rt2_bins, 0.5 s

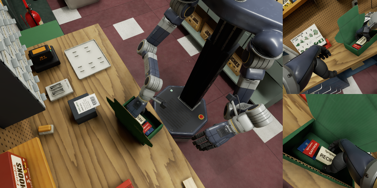R 547 -24 909, 0 0 -100, 100 1 0, 62, tips 15 8 125, 24 85 125, 6 85 125, -10 41 62, -21 39 56. L 448 270 1083, 13 -21 -97, -95 26 -18, 60, tips 15 -9 124, 21 -84 125, 4 -84 125, -13 -85 121, -28 -87 109. Base. Camera 827 245 1899, -35 -32 -88, -73 68 5

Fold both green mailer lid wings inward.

0 126 127 177 127 127 129 88 128 128 128 128 128 128 128 128 128 128 128 129 127 128 130 128 128 128 128 128 128 96 128 128 128 128 128 128 128 128 128 128 128 128 128 128 128 128 128 128
